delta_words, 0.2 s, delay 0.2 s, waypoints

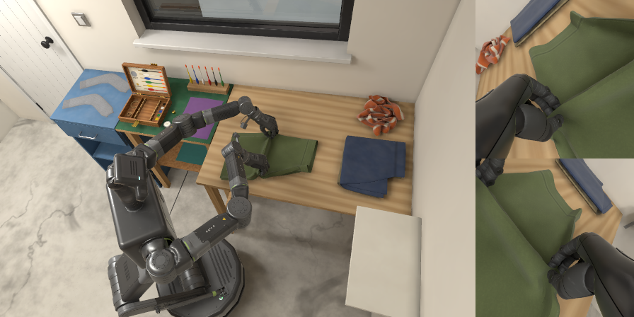R -99 1360 820, 0 100 0, 100 0 5, 0, tips 17 48 120, 22 60 126, 4 57 124, -13 54 122, -28 56 109. L -46 1362 1010, 0 100 0, -95 0 30, 1, tips 16 -43 122, 22 -60 125, 4 -58 125, -13 -55 122, -27 -55 109. Base. Camera 1401, -13 83 54, 99 15 0

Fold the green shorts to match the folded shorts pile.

R right 2 down 17 away 9 ccw 1t502518491i499482492m501493497r500500500l500501500 L right 2 down 16 away 9 tipaway 0 close 1t502477488i498518493m501507497r501502500l500499500 B500500500
